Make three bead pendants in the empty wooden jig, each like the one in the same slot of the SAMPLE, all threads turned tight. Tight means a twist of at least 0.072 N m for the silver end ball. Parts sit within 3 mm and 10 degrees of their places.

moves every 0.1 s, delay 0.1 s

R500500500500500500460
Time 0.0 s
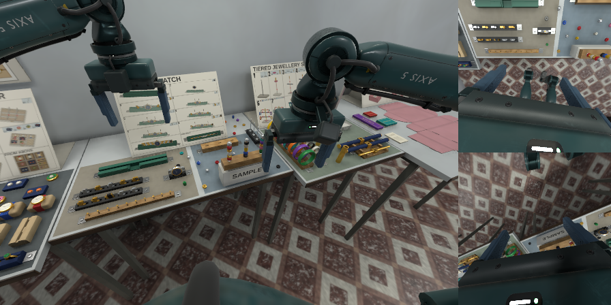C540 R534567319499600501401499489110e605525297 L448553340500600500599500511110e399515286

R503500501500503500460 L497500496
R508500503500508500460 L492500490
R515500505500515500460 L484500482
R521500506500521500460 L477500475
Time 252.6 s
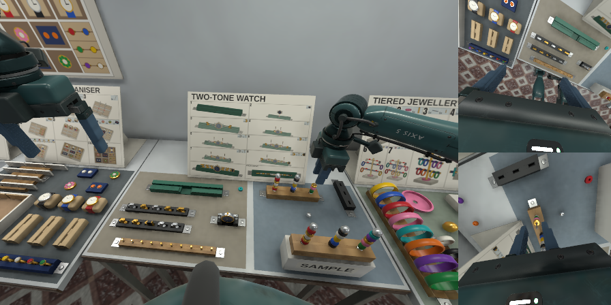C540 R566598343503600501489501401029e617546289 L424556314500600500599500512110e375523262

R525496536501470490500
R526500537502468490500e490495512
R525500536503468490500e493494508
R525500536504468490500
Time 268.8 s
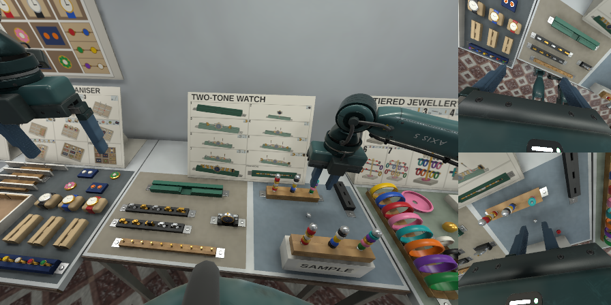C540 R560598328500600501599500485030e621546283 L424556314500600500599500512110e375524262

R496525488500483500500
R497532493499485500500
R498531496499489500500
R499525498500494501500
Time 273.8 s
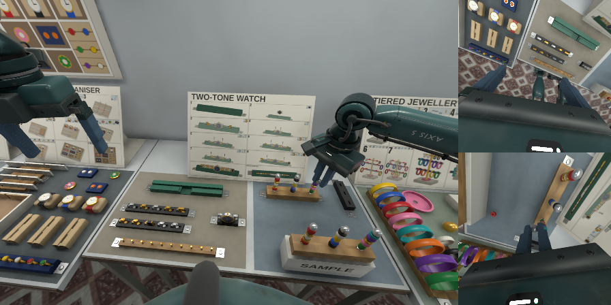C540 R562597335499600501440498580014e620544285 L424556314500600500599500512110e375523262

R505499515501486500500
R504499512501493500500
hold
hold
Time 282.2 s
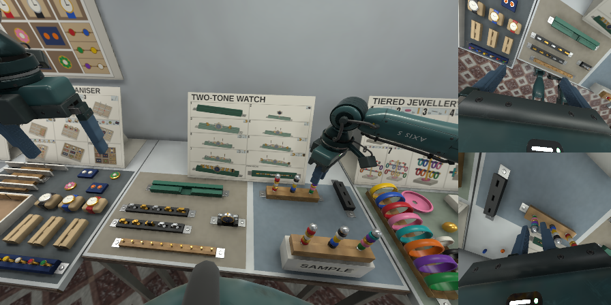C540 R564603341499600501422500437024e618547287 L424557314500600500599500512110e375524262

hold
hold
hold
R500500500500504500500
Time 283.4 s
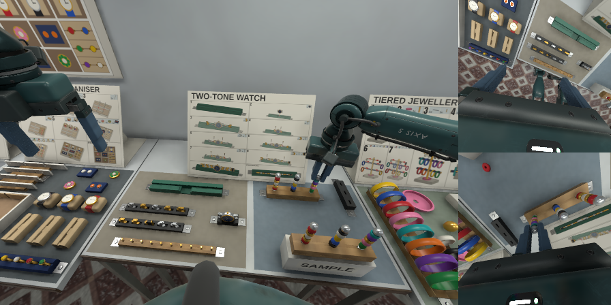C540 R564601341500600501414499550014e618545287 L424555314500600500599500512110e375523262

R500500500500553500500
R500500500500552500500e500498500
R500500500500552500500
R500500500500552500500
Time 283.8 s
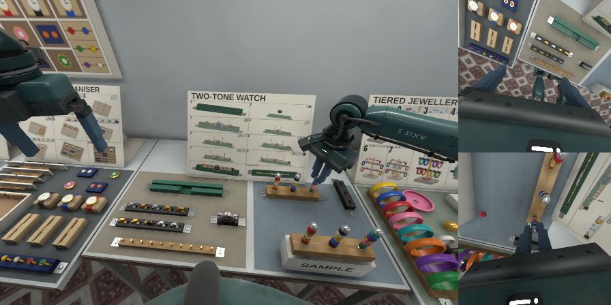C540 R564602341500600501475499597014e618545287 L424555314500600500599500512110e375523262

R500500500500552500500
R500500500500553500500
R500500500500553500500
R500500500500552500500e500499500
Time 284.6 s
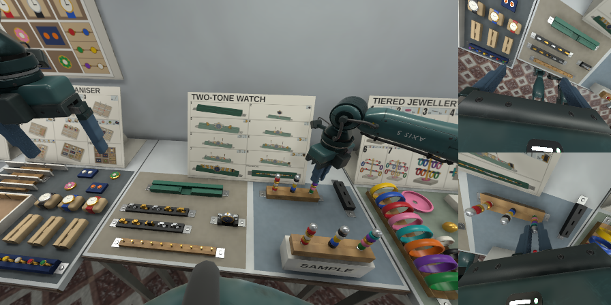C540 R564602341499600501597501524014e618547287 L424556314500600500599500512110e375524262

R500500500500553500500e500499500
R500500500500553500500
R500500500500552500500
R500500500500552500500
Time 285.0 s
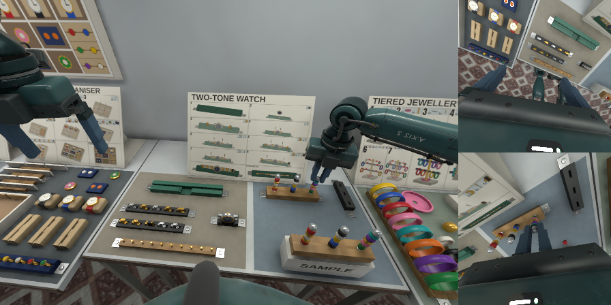C540 R564603341499600501585501448014e618548287 L424556314500600500599500512110e375524262

R500500500500552500500e500499500
R500499500500552500500
R500499500500552500500
R500500500500553500500
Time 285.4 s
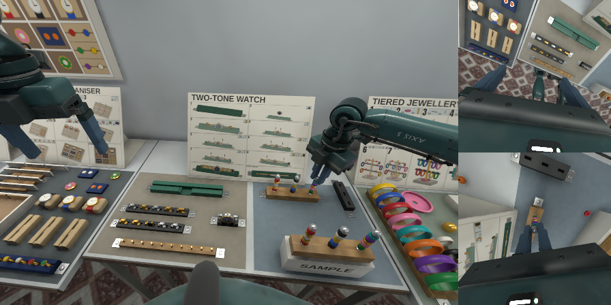C540 R566598341499600501523502403014e620544287 L426552316500600500599500511110e376519264

R500500500500553500500
R500500500500549500500e500497501
R500500500500530500500
R500499500500511500500
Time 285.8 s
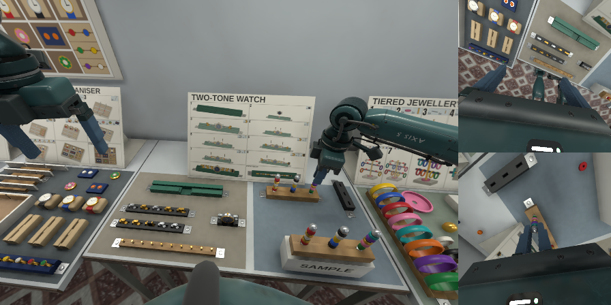C540 R564603341500600502453501412014e618548287 L424557314500600500599500512110e375525262

hold
R500500500
R500500500500499500510
R500500500500499500509
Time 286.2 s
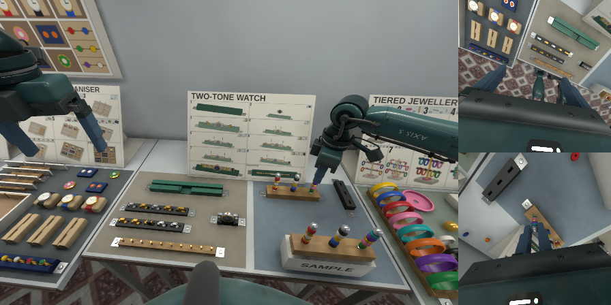C540 R564601341500600502449501414014e618546287 L424555314500600500599500512110e375523262

R500500500500500500500
hold
R500500500500496500500
R500500500500478500500
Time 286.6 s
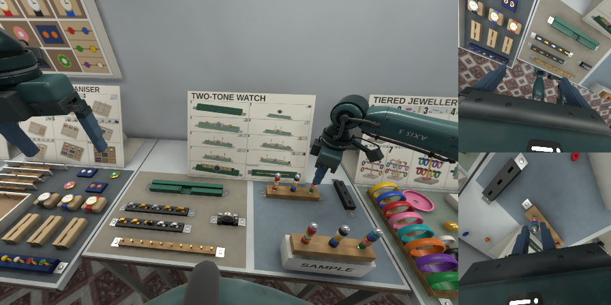C540 R564601341500600502450501413023e618546287 L424556314500600500599500512110e375523262

R500500500500459500500
R500501500500450500500
R500501500500448500500
R500500500500447500500
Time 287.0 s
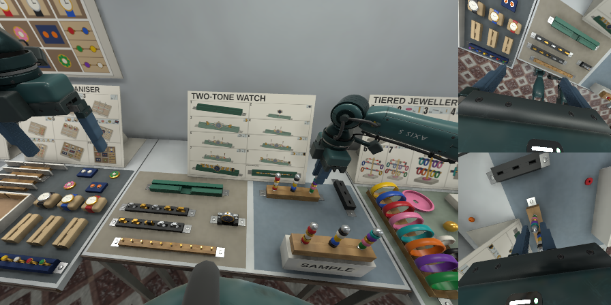C540 R564602341499600501508502400023e618547287 L424556314500600500599500512110e375523262

R500499500500447500500
R500500500500448500500e500497500
R500500500500448500500
R500500500500448500500
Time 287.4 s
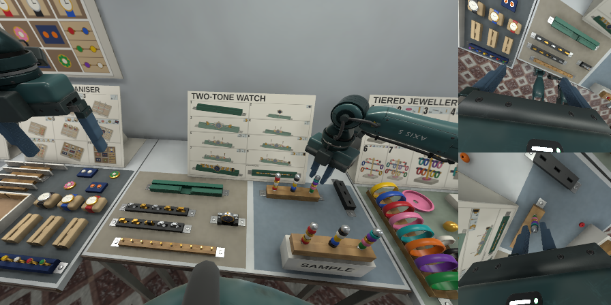C540 R564602341499600501577501436023e618546287 L424555314500600500599500512110e375523262

R500500500500448500500
R500500500501447500500
R500500500501447500500
R500500500500448500500e500498500
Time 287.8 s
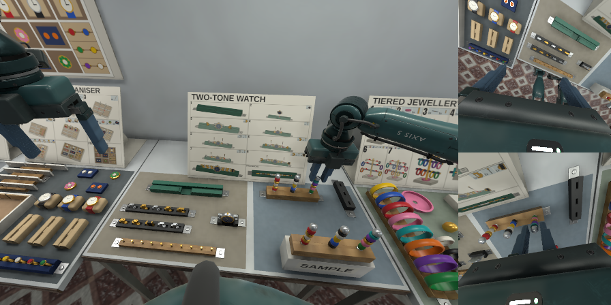C540 R564602341499600501599501510023e618547287 L424556314500600500599500512110e375524262

R500500500500448500500
R500500500500448500500
R500500500500448500500
R500500500500447500500
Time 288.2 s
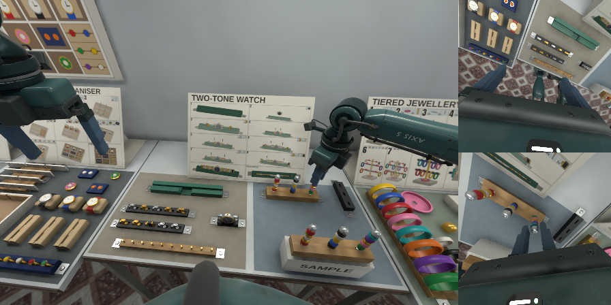C540 R566599341499600501564500577023e620543287 L426553316500600500599500511110e376519264

R500500500500447500500e500496501
R500500500500448500500
R500499500500448500500
R500500500500448500500
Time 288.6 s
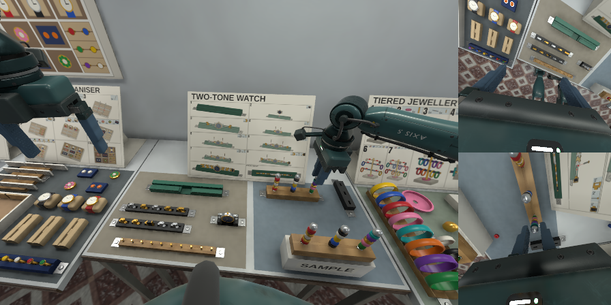C540 R564602341499600501490499599023e618546287 L424556314500600500599500512110e375523262

R500501500500448500500
R500500500500447500500
R500500500500447500500
R500500500500448500500e500498500
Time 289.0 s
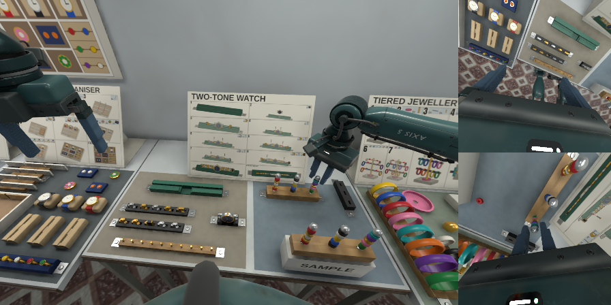C540 R564602341500600501422499562023e618546287 L424556314500600500599500512110e375523262

R500500500500448500500
R500500500500448500500
R500500500500448500500
R500500500500447500500
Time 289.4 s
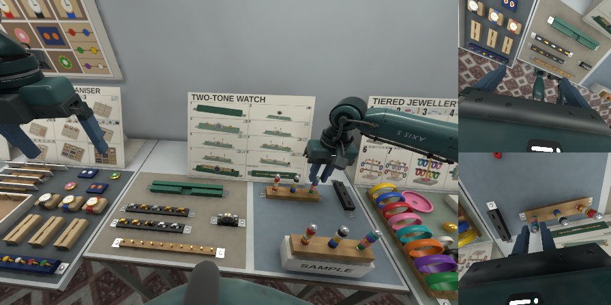C540 R564603341500600501401500489023e618547287 L424557314500600500599500512110e375524262

R500500500500451500500e500498500
R500500500500470500500
R500500500500489500500
hold
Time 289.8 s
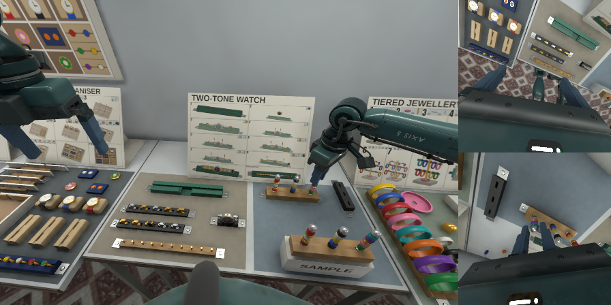C540 R566599341500600501422500438023e620542287 L426553316500600500599500511110e376519264

R500500500500500500477
hold
hold
hold
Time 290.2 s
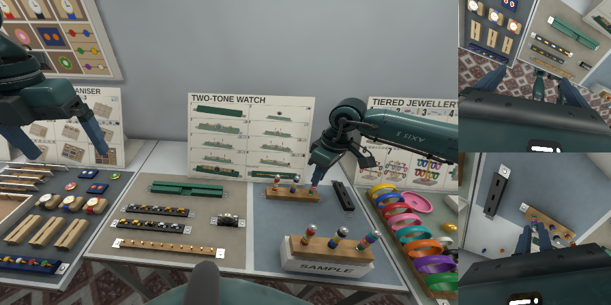C540 R566599341500600501422500437014e620542287 L426553316500600500599500511110e376519264

R500500500500504500500
R500500500500522500500
R500500500500542500500
R500500500500551500500
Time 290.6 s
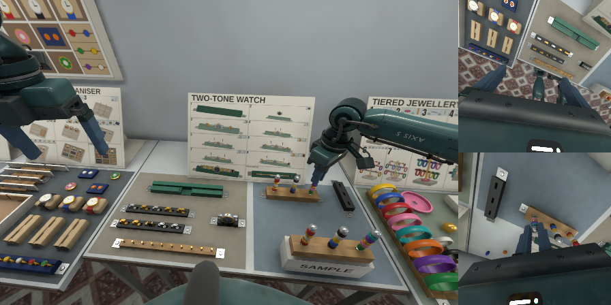C540 R566599341500600501410500456014e620543287 L426553316500600500599500511110e376519264

R500500500500552500500e500497501
R500500500500552500500
R500500500500552500500
R500500500500552500500
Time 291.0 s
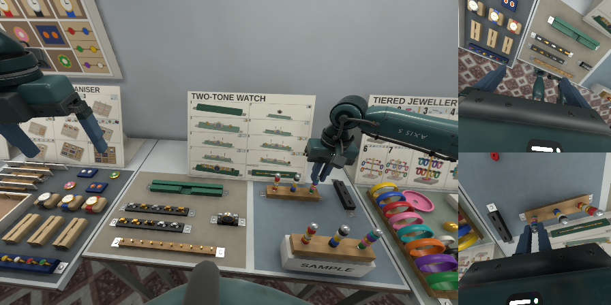C539 R565599344500600501405499532014e619543290 L425553318500600500599500512110e375521266

R500500500500552500500
R500500500500553500500
R500500500500553500500
R500500500500552500500
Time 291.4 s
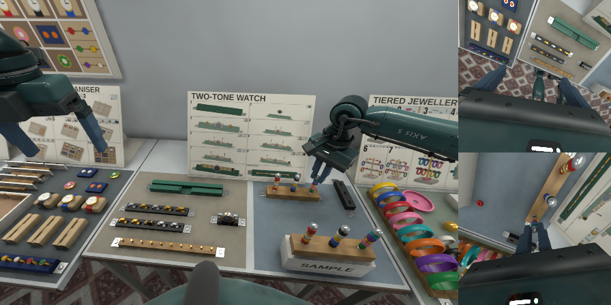C540 R564602341500600501456499590014e618546287 L424556314500600500599500512110e375523262

R500500500500552500500e500499500
R500500500500552500500
R500500500500552500500
R500500500500552500500
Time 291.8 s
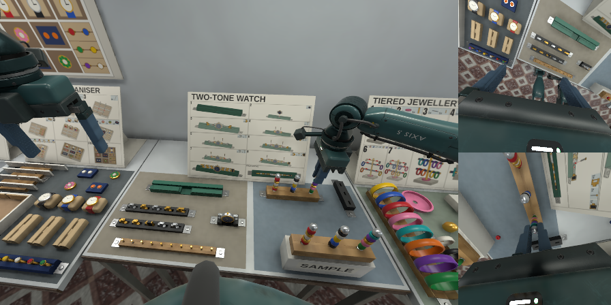C540 R564602341500600501532499595014e618547287 L424556314500600500599500512110e375523262

R500500500500553500500
R500500499500553500500e501498499
R500500500500552500500
R500500500500552500500
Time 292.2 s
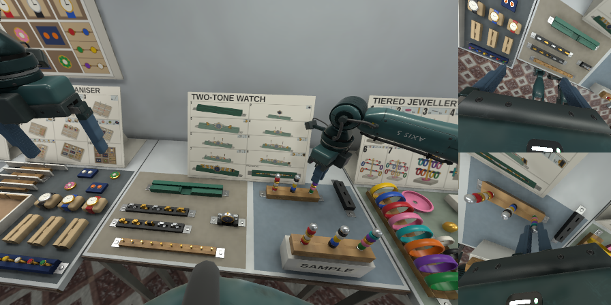C540 R564602341499600501590500543014e618547287 L424556314500600500599500512110e375523262

R500500500500552500500
R500500500500552500500
R500500500500553500500e501499499
R500500500500553500500
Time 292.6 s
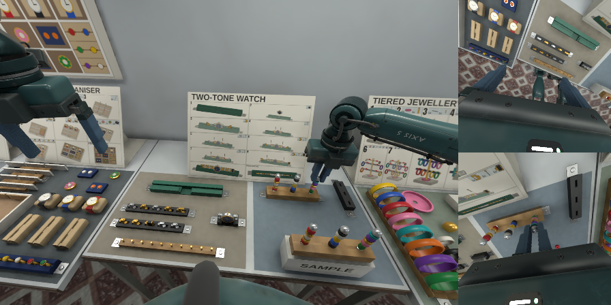C540 R564602341499600501594501467014e618547287 L424556314500600500599500512110e375523262

R500499500500552500500
R500499500500552500500
R500500500500552500500
R500500500500552500500e501498499
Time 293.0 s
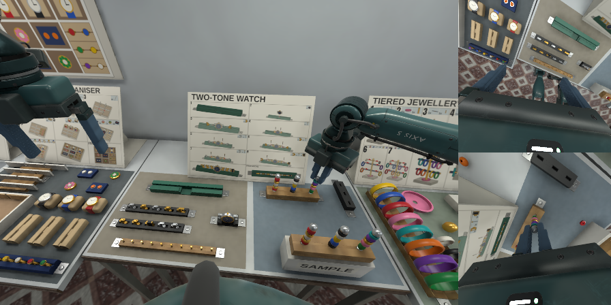C540 R564602341499600501543501410014e618548287 L424556314500600500599500512110e375524262

R500500500500552500500
R500500500500553500500
R500500500500549500500
R500500500500530500500
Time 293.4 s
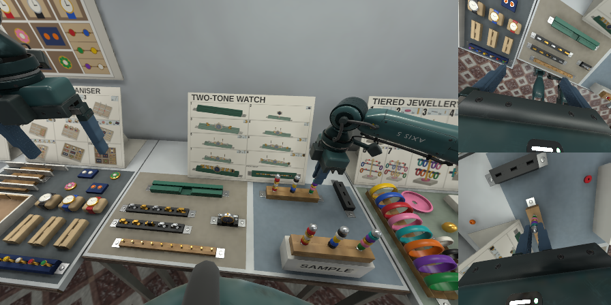C540 R566598341499600501466501406014e620544287 L426552316500600500599500511110e376519264

R500500500500511500500
hold
hold
R500500500500500500510
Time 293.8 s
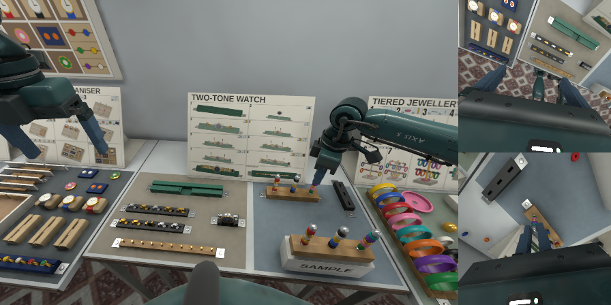C540 R564603341499600501450501413014e618548287 L424557314500600500599500512110e375524262

hold
hold
hold
R500500500500496500500
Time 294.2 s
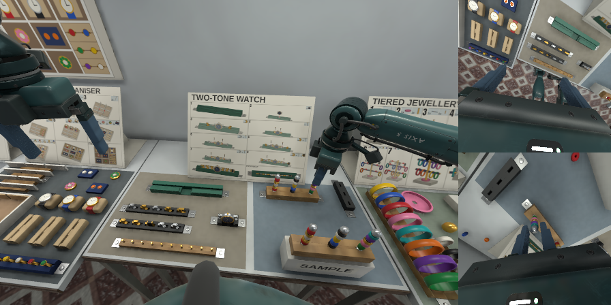C540 R564603341499600501450501414024e618548287 L424557314500600500599500512110e375524262

R500500500500478500500
R500500500500458500500
R500500500500449500500e500496501
R500500500500448500500
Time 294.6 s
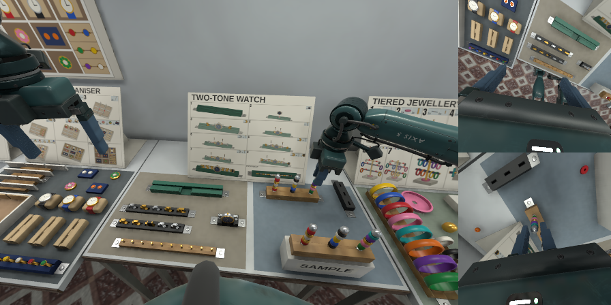C540 R564603341499600501490501400024e618548287 L424557314500600500599500512110e375524262

R500499500500448500500
R500500500500448500500
R500501500500448500500
R500500500500448500500
